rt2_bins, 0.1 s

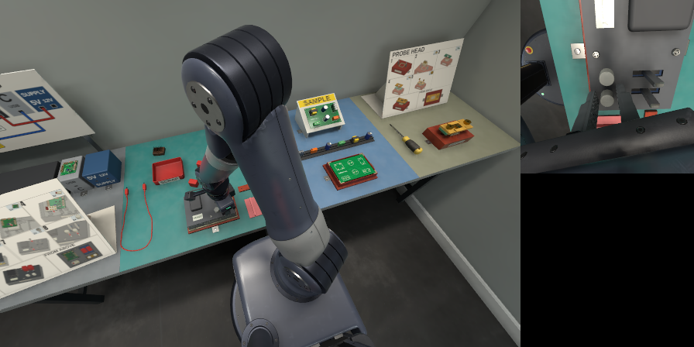R 324 165 60, 0 0 -100, 96 27 0, 28. Base. Head -17 57. Camera 8 133 732, 52 -16 -84, -30 -95 0

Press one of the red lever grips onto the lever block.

0 131 130 141 128 128 132 144 128 128 128 128 128
